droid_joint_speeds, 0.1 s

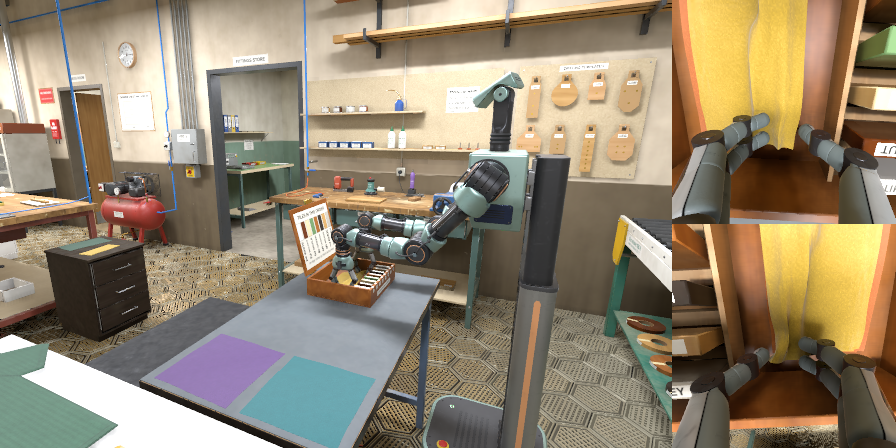R joints 33 -12 63 -4 -95 6, 587 -115 838, 1 11 -99, 100 0 1, 32, tips 0 -25 146, 12 24 147, -12 24 147. L joints 33 -13 62 -5 -94 7, 587 103 838, 2 -10 -99, -100 0 -2, 32, tips 0 25 145, 12 -24 146, -12 -24 147. Torso joints 766. Base. Camera 4 1399 1458, 42 -88 -24, -90 -43 0

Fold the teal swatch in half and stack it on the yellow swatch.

[-0.03, -0.02, 0.15, -0.02, -0.13, 0.00, 0.74, 0.000, 0.000, 0.000, 0.000, 0.000, 0.000, 0.000, 0.000, 0.000, 0.00, -0.02, 0.11, -0.02, -0.11, 0.00, 0.75, 0.000, 0.000, 0.000, 0.000, 0.000, 0.000, 0.000, 0.000, 0.000, 0.000, 0.000, 0.000, 0.00]
